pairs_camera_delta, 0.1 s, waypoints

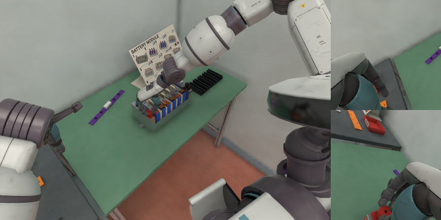R -79 3 929, 1 67 74, -100 1 0, 15, tips 20 40 153, 34 75 155, 8 76 154. L -337 105 585, 2 66 75, 77 47 -43, 11, tips 22 -36 153, 23 -81 155, 9 -54 93. Base. Camera 850, -2 -66 -75

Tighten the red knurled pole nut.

R: position x=+2 y=+1 z=+0 rotation rx=+0.5 ry=+5.3 rz=+4.5 grip=-15 thumb thumb_x=+6 thumb_y=+22 thumb_z=-7 index index_x=-2 index_y=-11 index_z=-4 middle middle_x=+0 middle_y=-8 middle_z=-3 | L: position x=+0 y=+0 z=+0 rotation rx=+0.1 ry=+0.0 rz=+0.0 grip=+1 thumb thumb_x=+0 thumb_y=+0 thumb_z=+0 index index_x=+0 index_y=+0 index_z=+0 middle middle_x=+0 middle_y=+0 middle_z=+0 | base forward=+0 left=+0 turn_left=+0.0
